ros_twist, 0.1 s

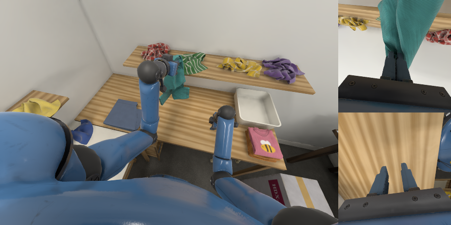R 528 -177 928, 20 1 -98, -98 -2 -20, 31. L 605 112 1293, 91 -23 -36, 24 97 0, 7. Base. Camera 100 18 1611, 56 14 -82, 24 -97 0

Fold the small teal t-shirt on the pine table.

right_twist: {linear: {x: 0.000, y: 0.000, z: 0.000}, angular: {x: 0.00, y: 0.00, z: 0.00}}
right_gripper: {position: 0.031}
left_twist: {linear: {x: 0.004, y: 0.002, z: 0.017}, angular: {x: 0.00, y: 0.00, z: 0.00}}
left_gripper: {position: 0.006}
cmd_vel: {linear: {x: 0.000, y: 0.000}, angular: {z: 0.00}}
